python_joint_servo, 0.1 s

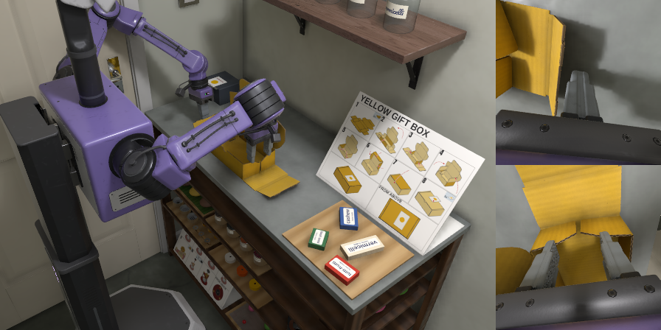R joints 124 20 44 98 -37 -63 -21, 501 -82 72, 1 8 -100, -100 -3 -1, 56. L joints 130 42 27 105 -37 -55 45, 493 239 40, 0 -21 -98, -2 98 -21, 0. Torso joints 729. Base. Camera -228 -1040 980, 46 64 -62, 82 -58 1
right.servo_j([2.158, 0.345, 0.773, 1.702, -0.647, -1.104, -0.370])
right.gripper.move(0.056)
left.servo_j([2.276, 0.741, 0.472, 1.827, -0.653, -0.965, 0.789])
left.gripper.move(0.000)
torso.move(0.729)
base.move(0.000, 0.000, 0.000)

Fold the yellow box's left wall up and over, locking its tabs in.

right.servo_j([2.136, 0.340, 0.768, 1.688, -0.653, -1.094, -0.376])
left.servo_j([2.200, 0.697, 0.493, 1.806, -0.673, -0.888, 0.782])
